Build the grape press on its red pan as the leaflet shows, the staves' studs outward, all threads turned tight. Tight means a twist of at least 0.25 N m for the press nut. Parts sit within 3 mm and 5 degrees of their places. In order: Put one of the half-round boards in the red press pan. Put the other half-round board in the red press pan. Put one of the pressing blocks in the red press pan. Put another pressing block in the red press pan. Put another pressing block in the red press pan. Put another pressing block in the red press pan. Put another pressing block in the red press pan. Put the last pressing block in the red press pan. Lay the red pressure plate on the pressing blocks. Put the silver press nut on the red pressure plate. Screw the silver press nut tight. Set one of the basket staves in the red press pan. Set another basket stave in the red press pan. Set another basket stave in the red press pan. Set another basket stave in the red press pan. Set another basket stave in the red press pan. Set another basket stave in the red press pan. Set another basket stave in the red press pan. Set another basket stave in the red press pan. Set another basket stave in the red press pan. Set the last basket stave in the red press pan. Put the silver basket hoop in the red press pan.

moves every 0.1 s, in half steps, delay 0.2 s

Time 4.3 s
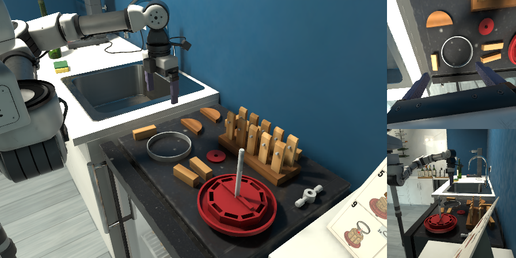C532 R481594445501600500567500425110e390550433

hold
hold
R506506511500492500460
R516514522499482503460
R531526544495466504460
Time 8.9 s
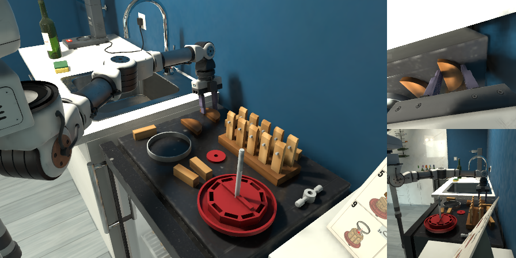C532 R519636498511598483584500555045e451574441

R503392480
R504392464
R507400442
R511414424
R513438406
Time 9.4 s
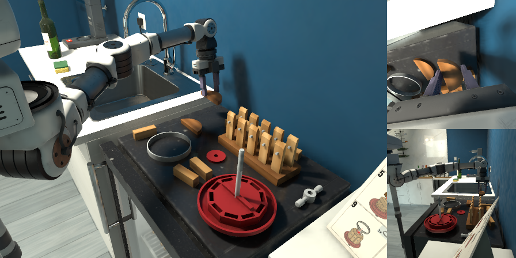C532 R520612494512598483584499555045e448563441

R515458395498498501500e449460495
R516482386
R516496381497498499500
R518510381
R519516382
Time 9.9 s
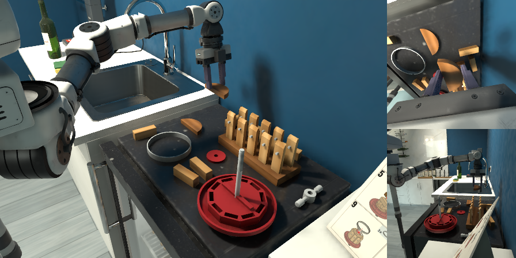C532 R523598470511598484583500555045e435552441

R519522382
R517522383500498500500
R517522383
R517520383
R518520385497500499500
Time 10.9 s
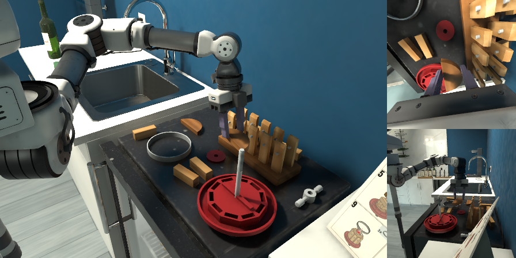C532 R531607411512598483583499557043e435547439

R513526408e551524501
R511534432e541528502
R505532462
R502526487
R499514498
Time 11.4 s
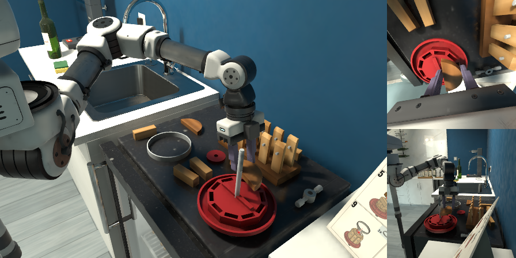C532 R535613387512598484582499557043e448549438

hold
hold
hold
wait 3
R497502499500494500500
R496506499500486500500
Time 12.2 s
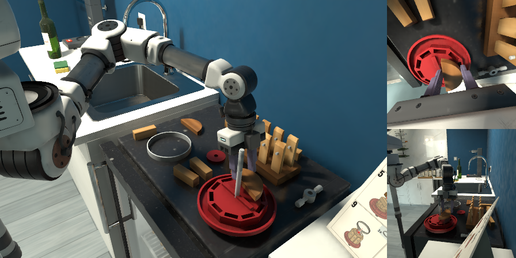C532 R535617384512598483582499557043e449551438

R491510499500480500500
R489512498500478500500
R488516496500484500500
R492518496500490500500
R495520498
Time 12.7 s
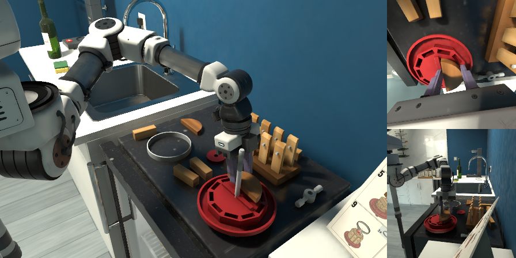C532 R534619383514598485574499567043e448549438

R497518499500500500510
hold
R500502500
hold
hold
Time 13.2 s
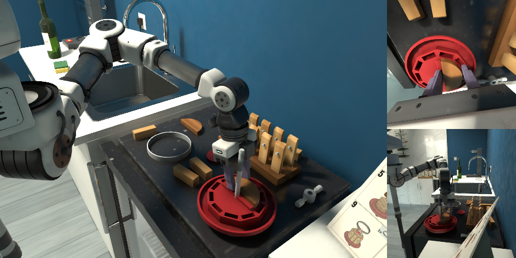C532 R532624383515598486572499570053e448550439

hold
R503486501
R504472505500500500540
R502460512500502500540
R497460520500510500540
R485472546500526500540
R475490573500542500540
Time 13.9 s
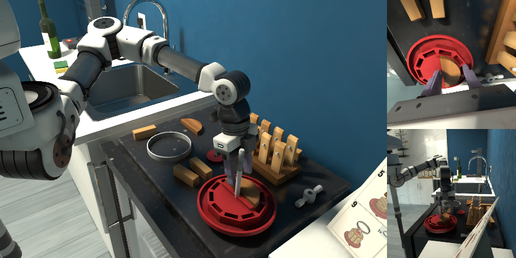C532 R533620383515598485572499570053e447549438

R465506598500556500530
R459512611500564500500
R455514616500568500500
R456514618500568500500
R458514618500568500500
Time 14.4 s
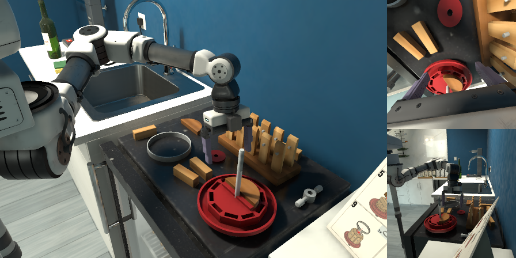C532 R527616400510598482590499543110e434556442

R456514620501568502500
R456514620501570502500
R456514620502570499500
R456514620502568499500
R456514620503568501500
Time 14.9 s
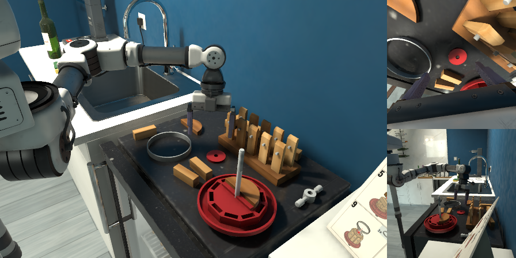C532 R516619431498598479599499485110e426564443

R459512617503566501500
R464514607503560501500
R473522584502546499500
R481530560502534499500
R491530533503520501500
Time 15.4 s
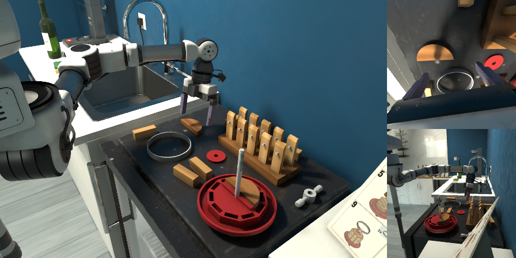C532 R505623461487598484573499432110e426567443

R498524511
R501514502
hold
hold
hold
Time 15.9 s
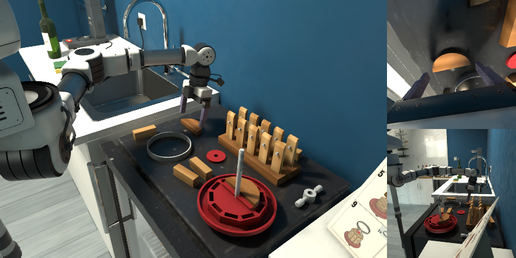C532 R502629472483598488558500418110e427570444

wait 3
R500508500
R500520500
R500532500
R500536500
R501530502
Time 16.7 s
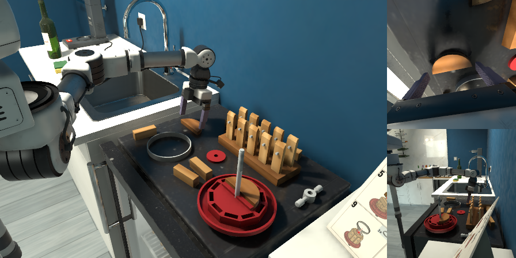C532 R502632472483598489558500418110e427571444

R501520502499500498500
R500510500
hold
hold
R500500500500500500484
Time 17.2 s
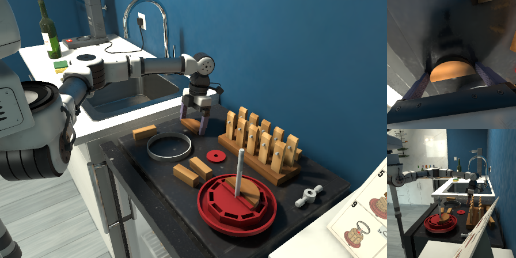C532 R502637472484598488558500418110e427574444

hold
hold
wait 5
R500486500500496500500
R501472496500490500500
R500460477500474500500
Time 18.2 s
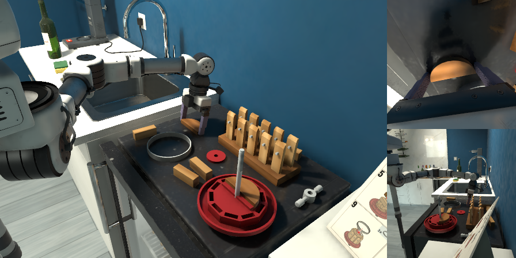C532 R502637472484598488558500418104e427574444

R499458451500458500500
R500460417500440500500
R500464394500428500500
R501466379498422501500
R499466375497422499500
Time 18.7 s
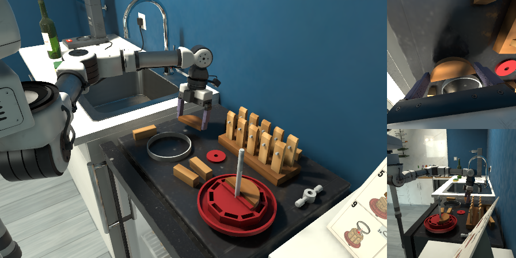C532 R502629463488598485578500438104e422570443

R501466374497420499500
R502466376497420499500e459466487
R502466376498420501500
R500468377498420501500
R498468377497420499500
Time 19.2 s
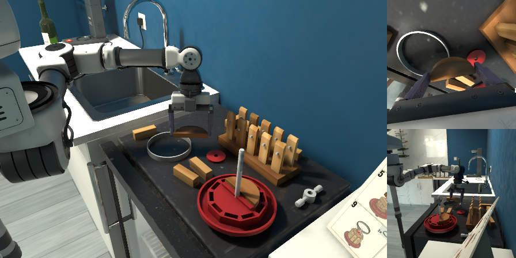C532 R502620432502598481600499503104e410565441

R501466379497420499500
R503466380497420499500
R506466381498418501500
R515466388498418501500e550428486
R529466398500420500500e580450499
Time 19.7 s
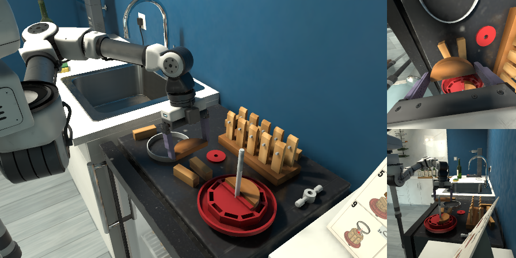C532 R501612401515598485574499567104e406550437

R550468416499420498500e612484510
R569470432499420498500e641508513
R578480450497424499500e645530511
R577498466500428500500e637536503
R563528479500430500500e612524491
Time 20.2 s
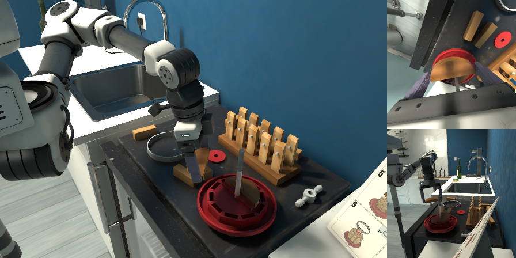C532 R510604376521598498513499599104e429540437

R546556486500432500500e590536495
R525568493499442498500e566538493
R511566496499456498500e542530498
R502550499500472500500e524514496
R498532501500484500500
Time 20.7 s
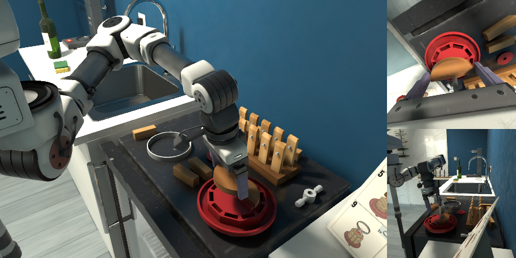C532 R525612370519598509455500589104e457549436

R498514501
hold
R500500500
hold
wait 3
R501506502
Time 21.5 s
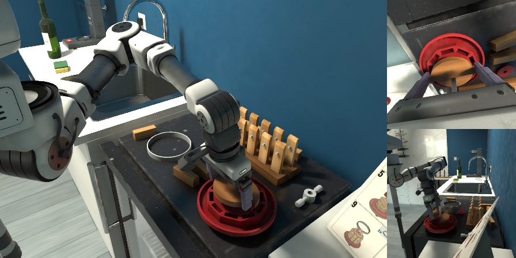C532 R525619370518598511443501582104e460551435

R503514503
R505522502
R507526502
R505522502
R503516501500500500510
hold
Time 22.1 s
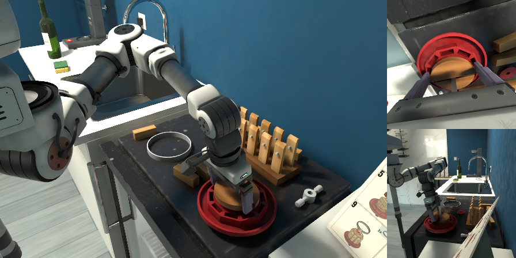C532 R526623371518598511443501582104e461553436

R500502500
hold
hold
hold
R497488499
R495470498
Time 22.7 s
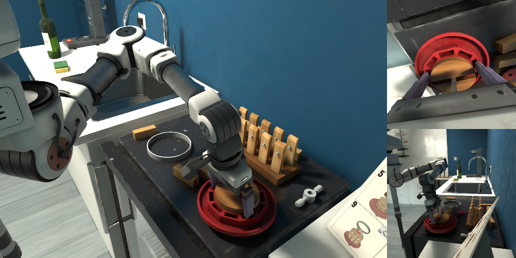C532 R526625371518598511443501582110e461554436

R491444499
R484426504500498500488
R464424513501494502500
R442434523499492503500
R421450535499488503500
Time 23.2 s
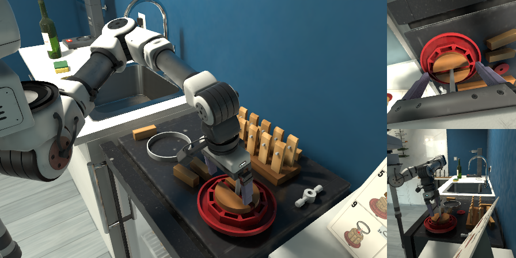C532 R524613371518598511442501582109e458549435

R412462545499486503500e390500519
R415468559497486503500e378516516
R427468569497486503500e378522510
R452476579497486503500
R476492579499486503500
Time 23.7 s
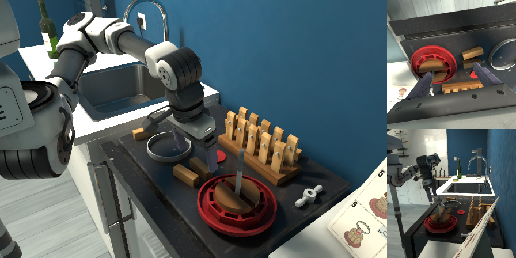C532 R504602383515598512434501575098e433546439

R490526572499490503500
R493558558499492503500
R495584538
R497594522
R500586511502498499500
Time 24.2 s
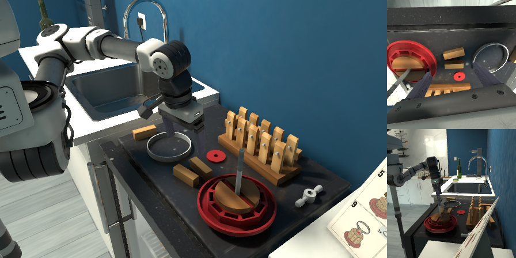C532 R498607400511599511427501568098e414554440

R501570504
R500548500
R499530498
hold
R500504500
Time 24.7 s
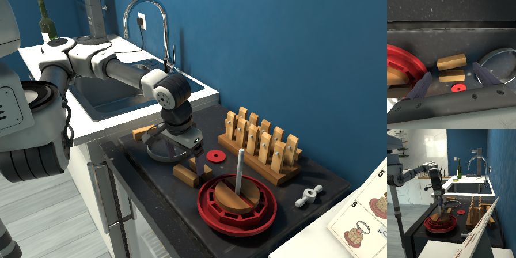C532 R498625403511599512426500568098e413562441

hold
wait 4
R500510500
R499520503
R499534503
R501540502
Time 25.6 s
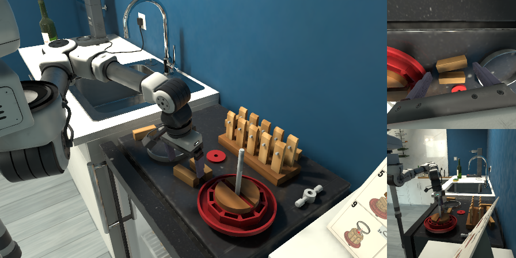C532 R498627403512599512426500568098e413563441

R500534500e505528502
R500522500e503518501
R499512498
R500504500
hold
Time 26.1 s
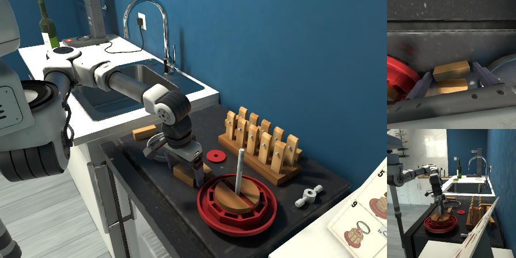C532 R498635403511599512426500568098e414568442

R500498500498500501470
R500500500
hold
hold
hold
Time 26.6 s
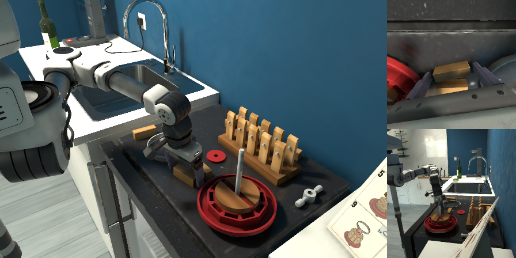C532 R498635403511599511426501568091e414569442

hold
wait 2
R500488500502504499500
R502474499502510499500
R503460497500526500500
R508452493500542500500
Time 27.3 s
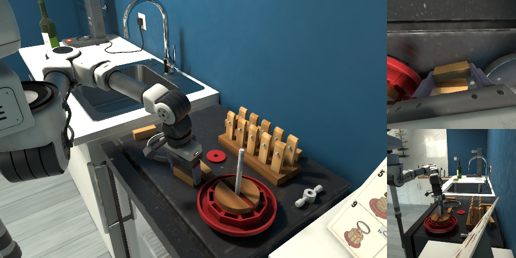C532 R498634403512599512428500569079e413568442

R521446486500560500500
R532446476501574502500
R545452465501582502500
R553460457500584500500
R559468453498584501500e576508509
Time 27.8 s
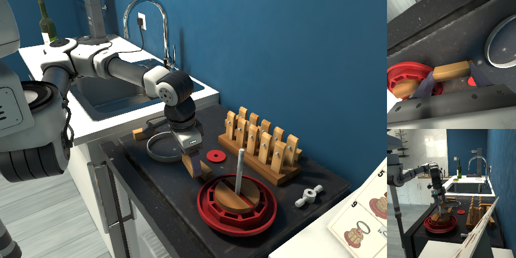C532 R502622400515599507461500592079e415563442

R561472452498584501500e583514506
R563472450500584500500
R559474451499582498500
R551480458499574498500
R541488466500566500500
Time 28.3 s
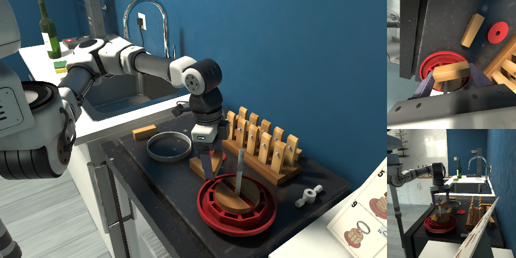C532 R518613387514599494540500591079e434564443

R530500476500554500500
R518510485500542500500
R508518493500528500500
R503518497500516500500
R500512500499508498500
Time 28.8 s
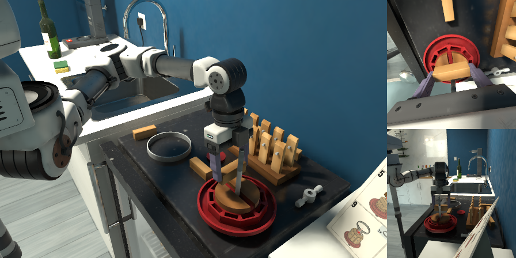C532 R526612380510599488579500561079e449566442

R500504500
hold
hold
hold
hold
hold
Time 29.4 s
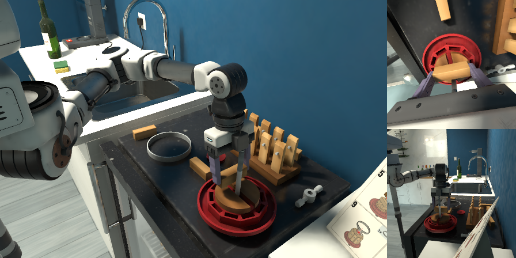C532 R526614379510599487582499557079e449568442

R499510498503498501500
R501522497
R501526497
R501522497500500500511
hold
R500504500
hold
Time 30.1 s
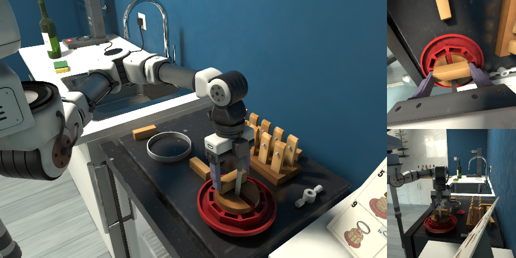C532 R527619379509599488582499558079e450570442

hold
R500500500
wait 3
R500486500
R499470503500500500508
R495458508501500502500
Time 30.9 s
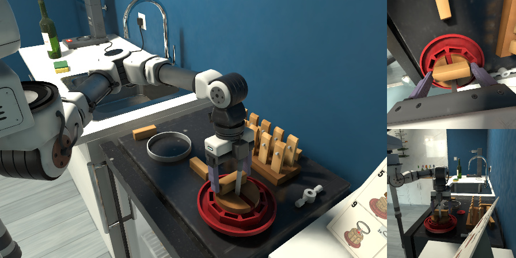C532 R527619379509599488582499558090e450570442

R485458516503500503500
R466472540506502506500
R449490563511504507500
R432504582514504510500e424498508
R426510589515502512500
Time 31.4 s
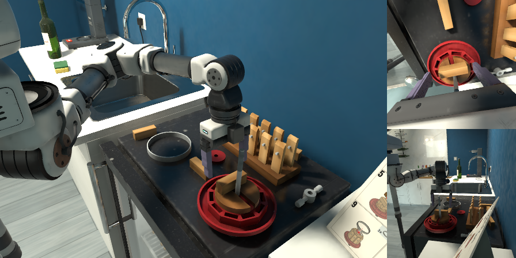C532 R523611383507599491582499557098e447565442

R423514592515502512500
R423514592517504511500
R423514592517504511500
R424512589517504511500e415460482
R423512592517504511500e413452476
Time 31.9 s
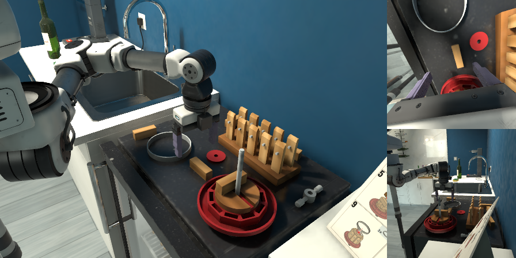C532 R503613408498600505584499554098e425564443

R423512592519502510500
R423512592517502511500
R425512591517504511500
R425512591517504511500
R424512589519504510500
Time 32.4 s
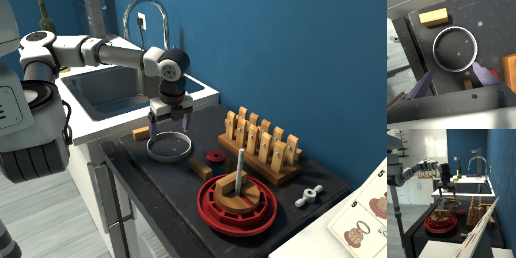C532 R485616429490598519585499552098e403557438

R426510589519502510500
R429512585516502509500e449502472
R443520572513502508500
R457530552510502505500
R478528527506502504500
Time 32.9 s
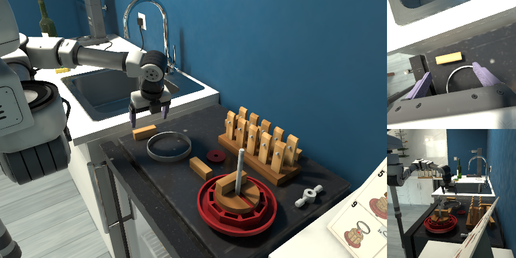C532 R465620454481592534587499549098e387556430

R493524509
R500514500
hold
R500500500
hold
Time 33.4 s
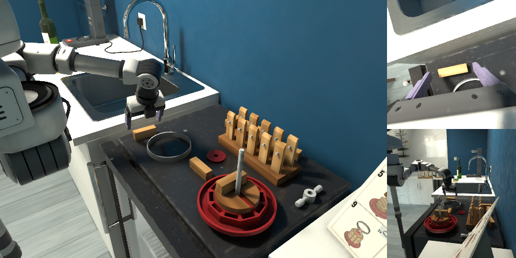C532 R461626459480590538588500548098e383558429

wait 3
R500510500
R500524500
R500538500
R500542500
R500536500
R500524500
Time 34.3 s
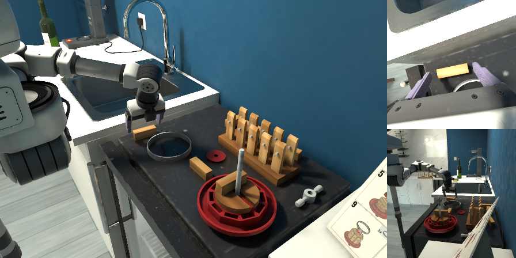C532 R461630460480590538587500548098e384560429

R502512499501498497500
hold
R500500500500500500500
R500500500500500500470
R500500500500500500500
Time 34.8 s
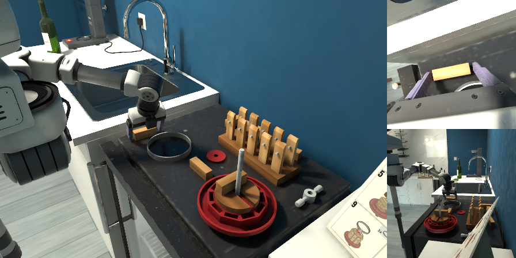C532 R461635460480590538587499549098e384563430

hold
hold
hold
hold
hold
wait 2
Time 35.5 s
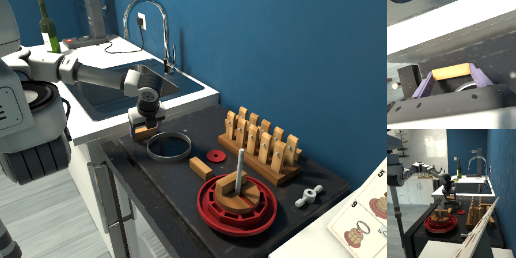C532 R461635460480590538587499549079e384563430

hold
R500486500
R502468499
R512444491
R527432482e519472506
R554440466
R576460451498498501500
R591476441
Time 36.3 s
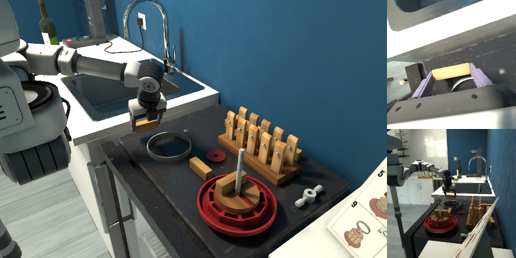C532 R463625458480590538587498549079e385558430

R595482438500498500500
R595486438500498500500e613462525
R596486437500498500500e619458516
R596486437500498500500
R596486437500498500500
